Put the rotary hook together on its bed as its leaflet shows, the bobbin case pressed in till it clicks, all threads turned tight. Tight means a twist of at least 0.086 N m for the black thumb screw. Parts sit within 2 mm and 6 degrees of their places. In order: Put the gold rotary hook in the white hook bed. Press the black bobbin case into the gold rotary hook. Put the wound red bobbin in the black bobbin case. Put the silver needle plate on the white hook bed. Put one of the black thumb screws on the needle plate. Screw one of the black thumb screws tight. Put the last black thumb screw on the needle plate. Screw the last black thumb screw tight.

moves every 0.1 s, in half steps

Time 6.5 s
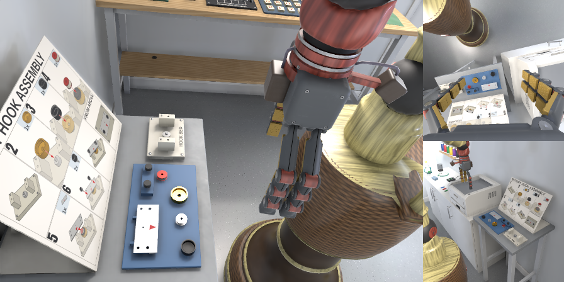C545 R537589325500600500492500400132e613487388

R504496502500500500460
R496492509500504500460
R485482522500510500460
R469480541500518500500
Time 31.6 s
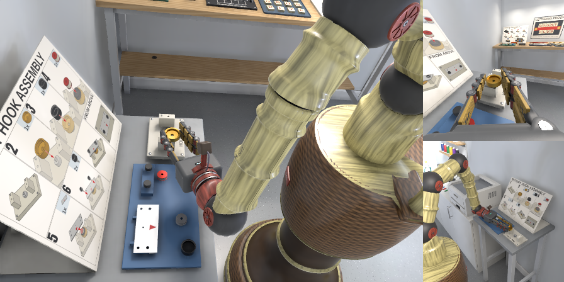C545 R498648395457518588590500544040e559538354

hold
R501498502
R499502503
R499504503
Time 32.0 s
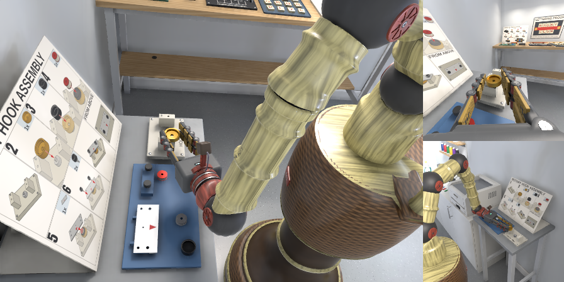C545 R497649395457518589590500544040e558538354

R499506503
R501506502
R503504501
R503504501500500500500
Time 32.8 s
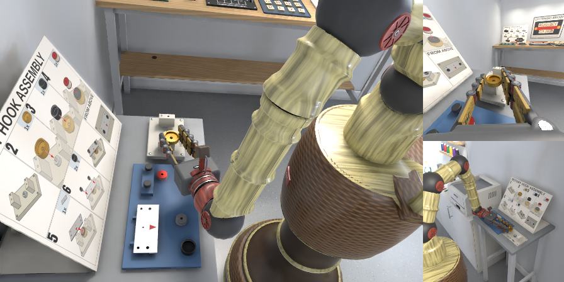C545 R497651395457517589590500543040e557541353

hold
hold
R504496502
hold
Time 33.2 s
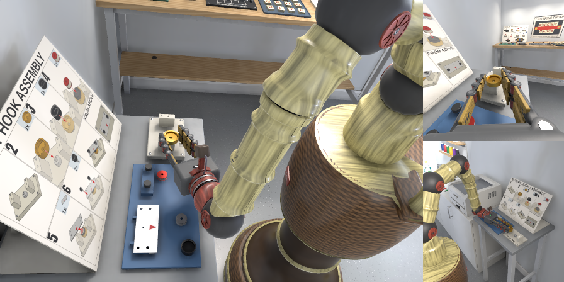C545 R497651395457518589590500544040e557541353

hold
R503498501500500500513
hold
hold
R502496503
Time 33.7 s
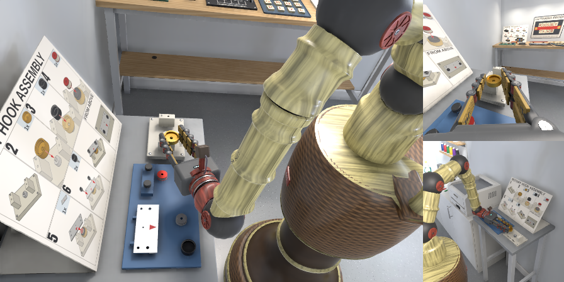C545 R497651395457518589590500544041e557541353

hold
hold
hold
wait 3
R503492501
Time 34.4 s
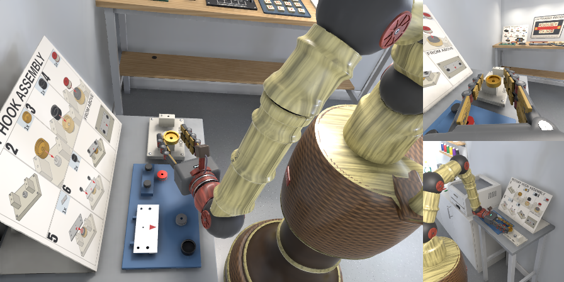C545 R497651395457518589590500544053e557541353

R503488501
R502484503491498496500
R502484503481496491500
R501482506468492484500
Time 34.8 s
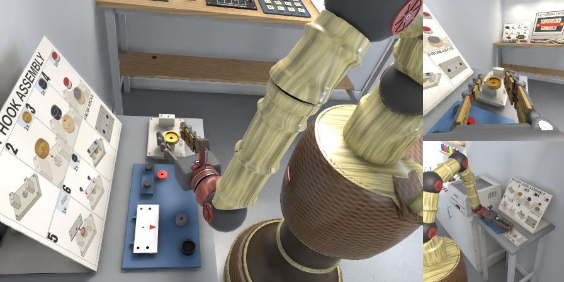C545 R497649395457524587589500545053e560535356

R501486506459488478500
R501486506453486474500
R501490506451488471500
R501492506449488467500
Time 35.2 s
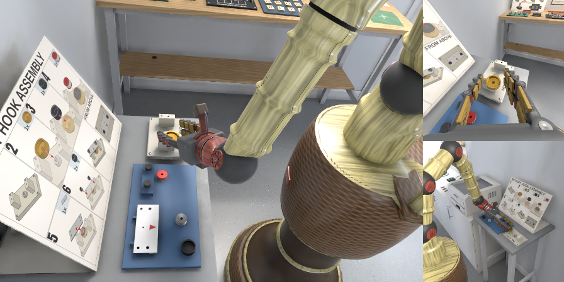C545 R497647396457557570585500553053e571515370

R500494504449486467500
R501494506450486466500
R501494506452486465500
R499494505458486467500
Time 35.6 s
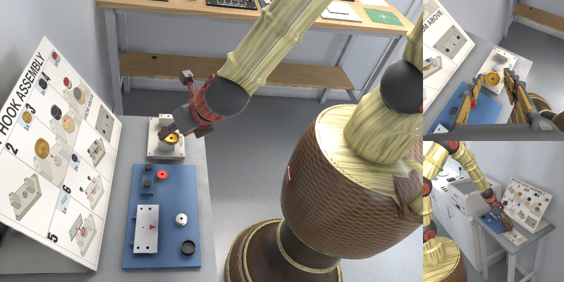C545 R497647397468585541579500561053e578502386

R498494504464488470500
R499496505467490471500
R500498507467490471500
R499498505466490469500
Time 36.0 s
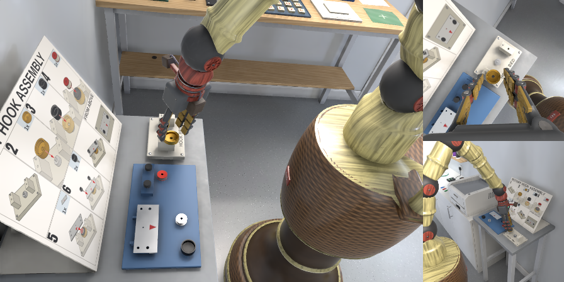C545 R496646398485597517574500568053e574499394

R501498502470490473500
R503498501476492479500
R504498500486496487500
R504498500494498494500
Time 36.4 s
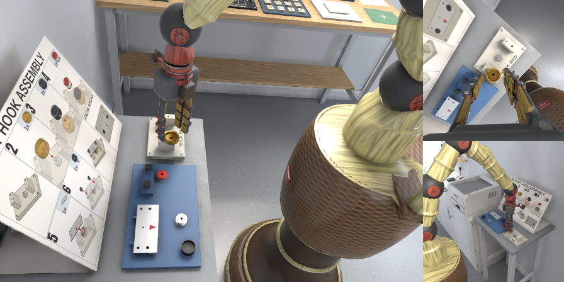C545 R496646398499600500570500571053e569501399

hold
hold
hold
hold
R500506504
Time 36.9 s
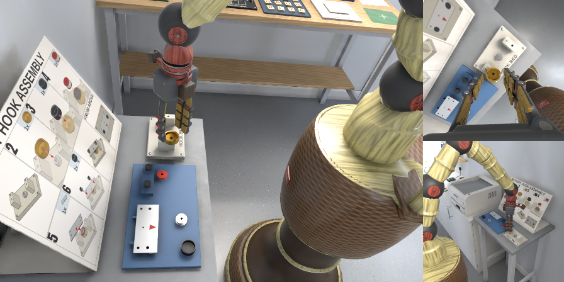C545 R496646398500600500570500572053e569501399

R499514503
R499516503
R501512502
R502506503
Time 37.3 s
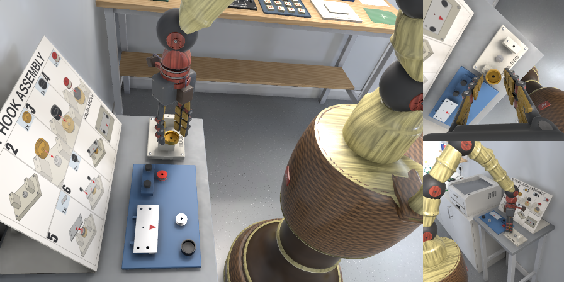C545 R496650398500600500570500572053e566503399

R504500502
hold
R503496501500500500484
hold
hold
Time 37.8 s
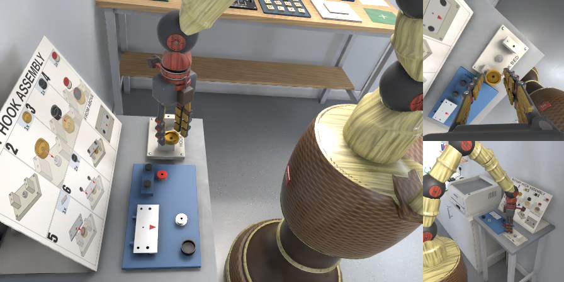C545 R496650398500600500570500572053e566503399

hold
hold
hold
hold
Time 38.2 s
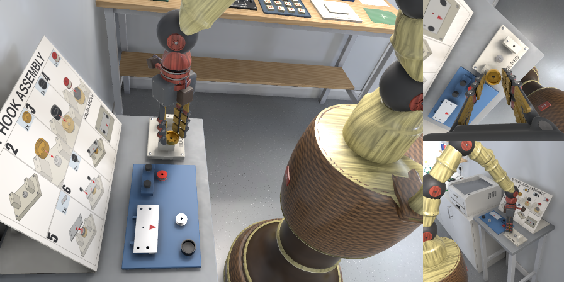C545 R496650398500600500570500572040e566503399

hold
hold
R503498501500500500496
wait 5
R500488504500510500500
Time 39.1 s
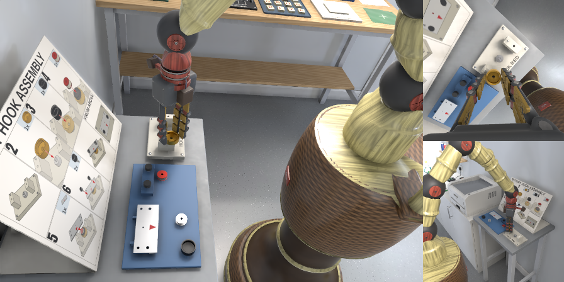C545 R496650398500600500570500571040e566503399

R499478510500520500500
R496474516500528500500
R495480519500532500500
R494486522500534500500
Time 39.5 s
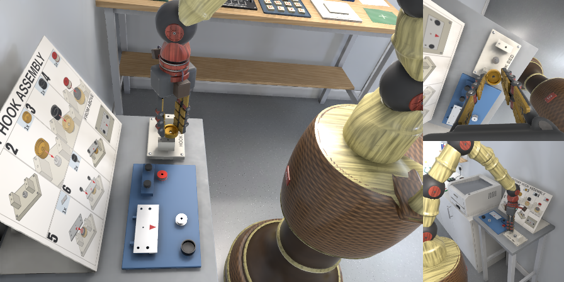C545 R495646401500600500583500555040e568502401

R494492525500534500500
R494496525500534500500
R495500524501534502500
R495504524501536502500
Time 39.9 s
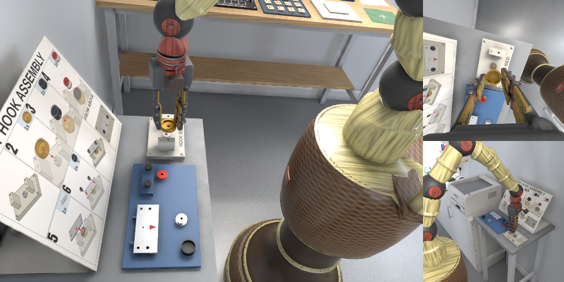C545 R493646406500600500594500533040e567502403

R496508521500534500500
R496514516500532500500
R496518514500530500500
R499524510501520502500
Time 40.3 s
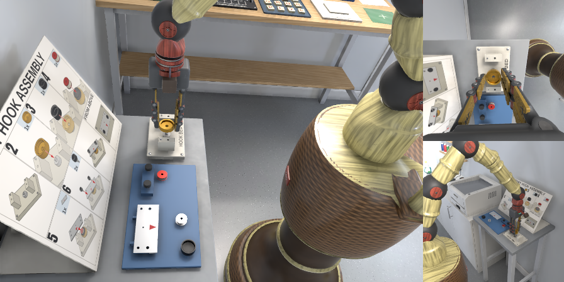C545 R492650409500600500599500511040e564504404

R501524506
R504514502
R504502502
hold
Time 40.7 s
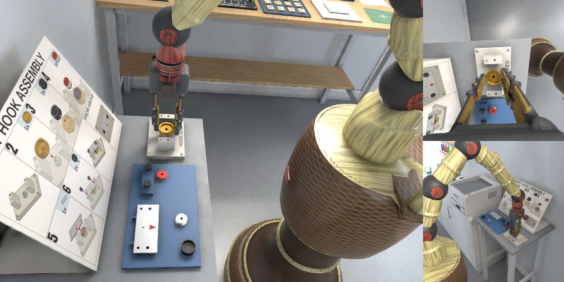C545 R492653409500600501600500510040e562506405

hold
hold
R501498502
R501500502
R503504501
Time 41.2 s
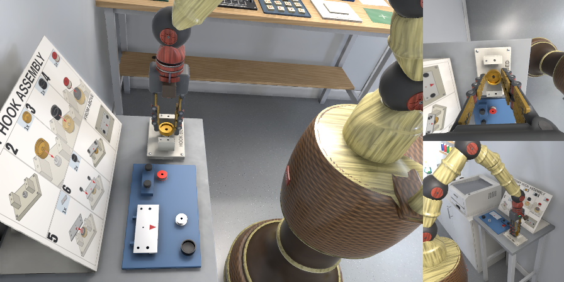C545 R492654409500600501600500510040e562506405

R503504501
R503504501
R502504503
R502506503
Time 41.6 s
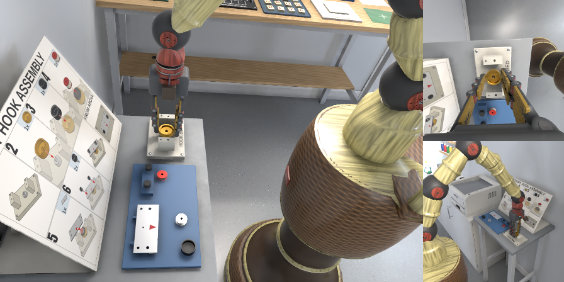C545 R492655409500600501599500510040e561507405

R501504502
R501504502
hold
hold
R502498503498500501510
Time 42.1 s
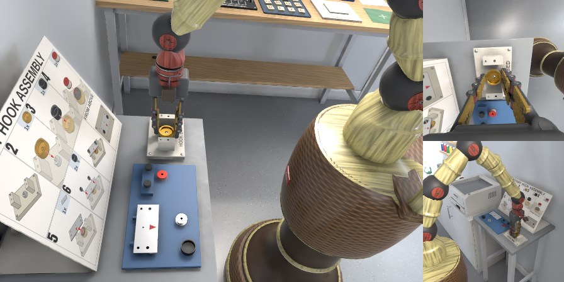C545 R492656409500600500600500510040e560508405

hold
hold
hold
hold
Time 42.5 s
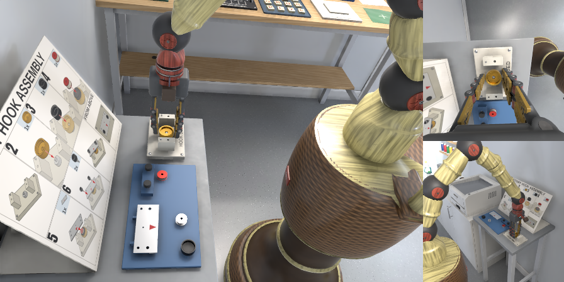C545 R492656410500600500600500510048e560508405

hold
hold
hold
hold
R503480498
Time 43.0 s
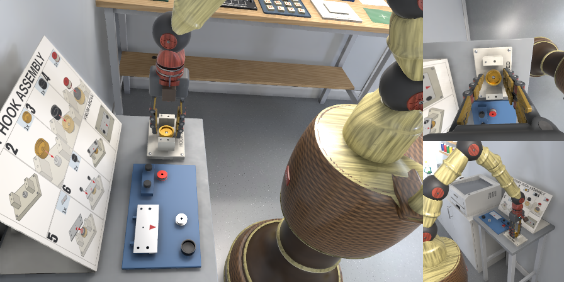C545 R492656410500600500600500510050e561507405

R504460495500500500493
R506442483
R512438465
R516446440
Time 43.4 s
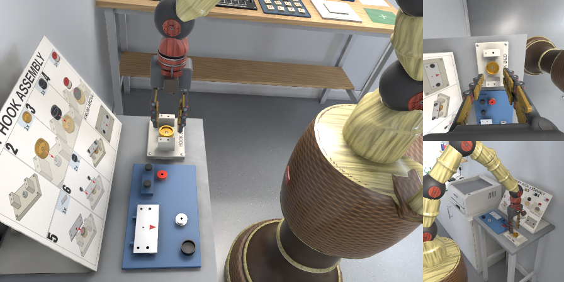C545 R493645404499600500600501510050e567502403

R523460420
R526478406499500498500
R528490401
R528496398
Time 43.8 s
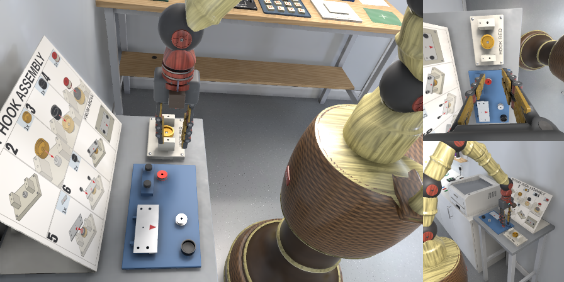C545 R498642385500600501600500510043e573499395

R528498398
R529498399
R529498399
R528498398
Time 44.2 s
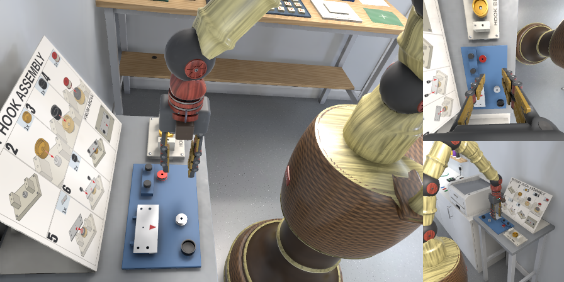C545 R504642363500600501600500510043e575499386

R528498398
R528498398
R528500401
R525506409
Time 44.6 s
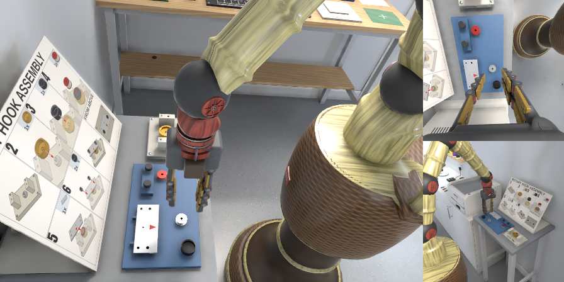C545 R509642342500600501600500510043e577500376

R523516420
R518526439
R513534455
R509536476
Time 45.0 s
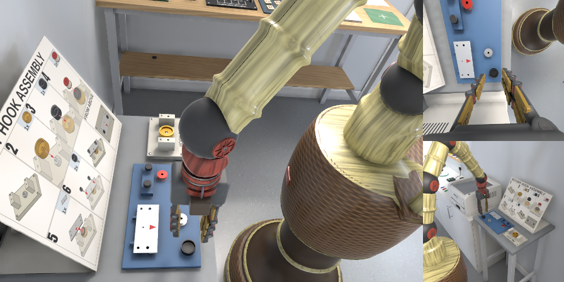C545 R512648330500600501600500510043e576503369

R506530490
R503516501
R501504502
R501496502
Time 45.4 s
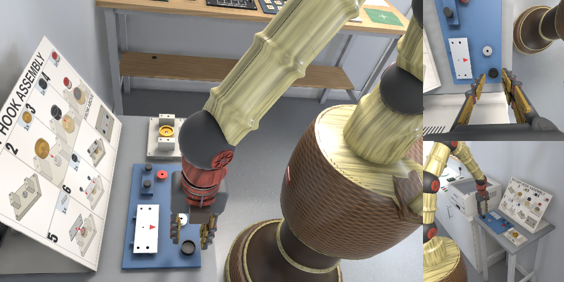C545 R512652329500600500600500510043e573505367

hold
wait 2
R501512502
R500528500
R503534501
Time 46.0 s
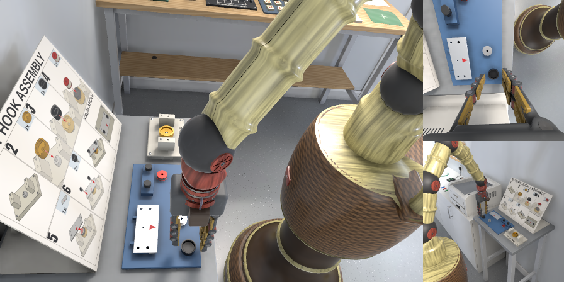C545 R512655329500600500600500510043e572507366

R503526501
R504512502
R504502502
hold
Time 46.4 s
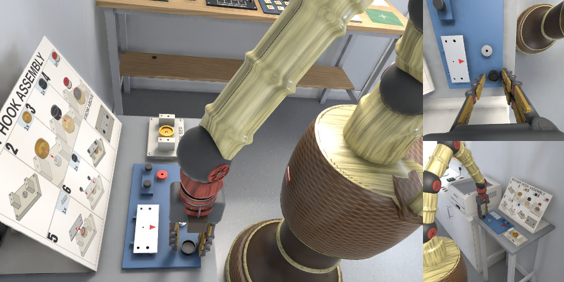C545 R512659329500600500600500510043e570509364

R503496501500500500478
R501496502
hold
hold
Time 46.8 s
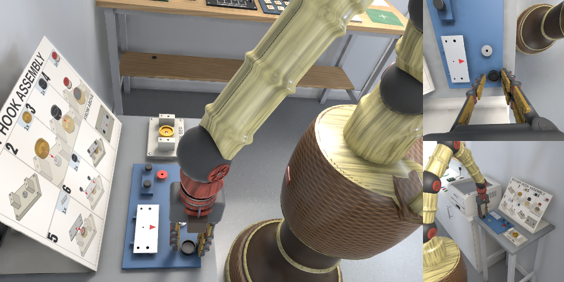C545 R512659329500600500600500510037e570509364

hold
hold
hold
hold
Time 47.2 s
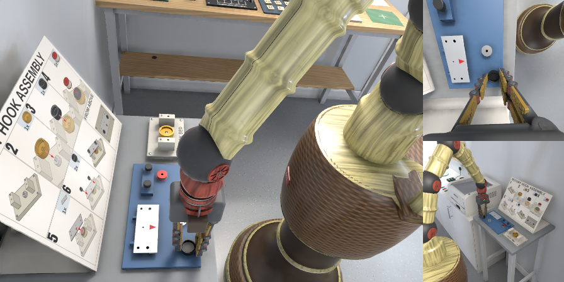C545 R512659329500600500600500510030e570509364

hold
hold
hold
hold
R502480503
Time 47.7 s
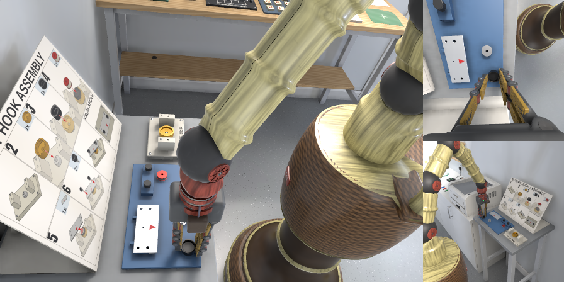C545 R512659329500600500600500510030e570509364

R501460506
R498440517
R495434531
R488440555
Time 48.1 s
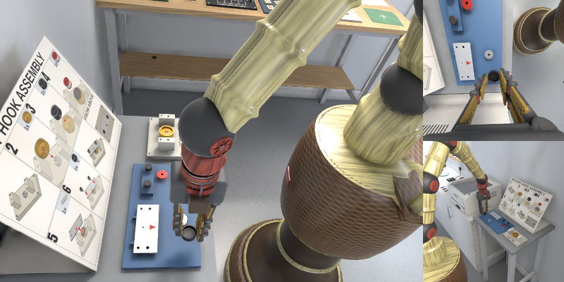C545 R511647333500600500600500510030e575504369

R481454578
R477474595
R476488602
R477496604
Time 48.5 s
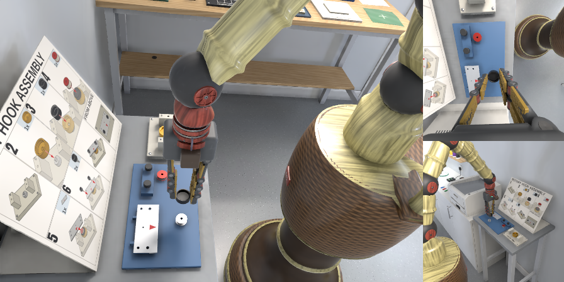C545 R506643353500600499600500510030e576500379

R478498605
R478498605
R476496606
R475496605
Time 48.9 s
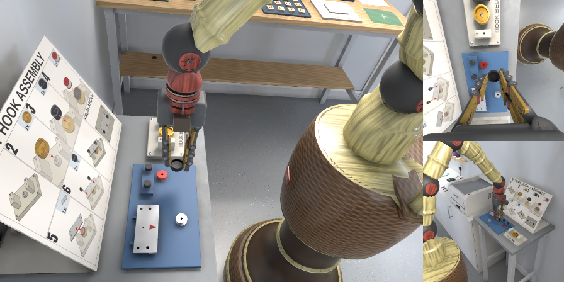C545 R501643374500600499600500510030e574500388

R475498605
R477500604
R477498604
R478502596
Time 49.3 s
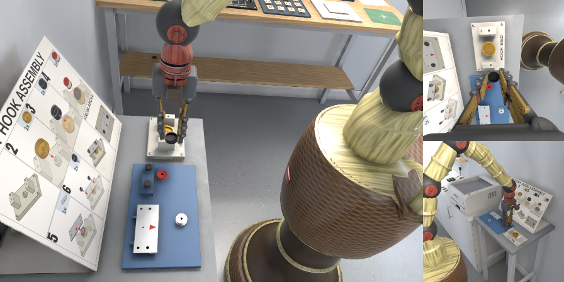C545 R495643395500600499600500510030e571501397

R480508586
R485518569
R487524554
R494528534
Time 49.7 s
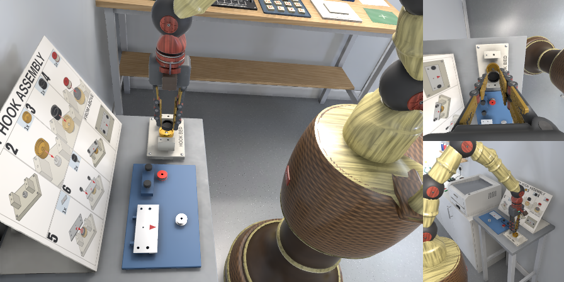C545 R492647408500600499600500510030e567503404

R499526519
R501514509
hold
hold
hold
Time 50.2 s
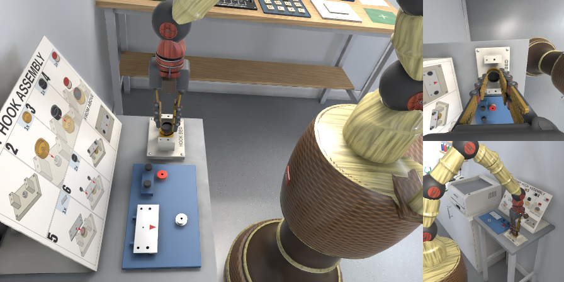C545 R492650410500600500600500510030e564505405

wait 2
R503500501
R503502501
R503504501
R501504502
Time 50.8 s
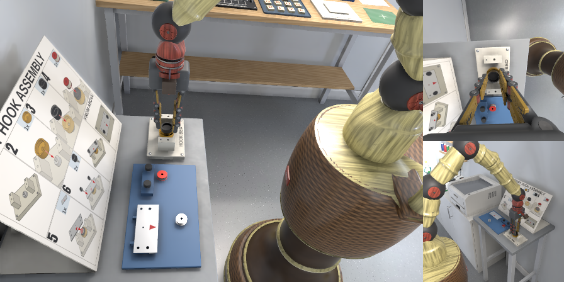C545 R492651409500600500600500510030e564506405

R501504502
R503504501
R503504501
R503504501
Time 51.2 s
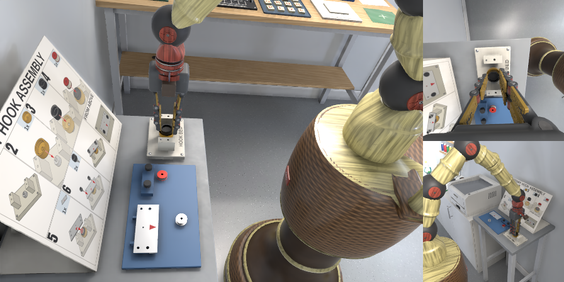C545 R492653409500600500600500510030e563507405

hold
hold
hold
R502504503
R502510503
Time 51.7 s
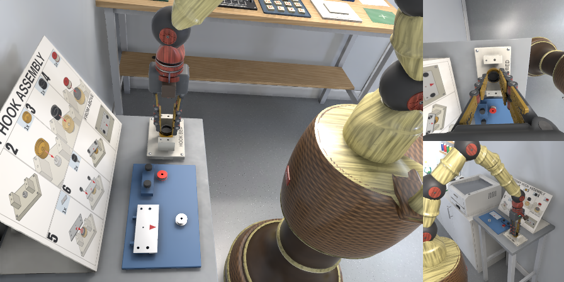C545 R492653409500600500600500510030e563507405

R504516502
R503520501
R503522501
R503522501
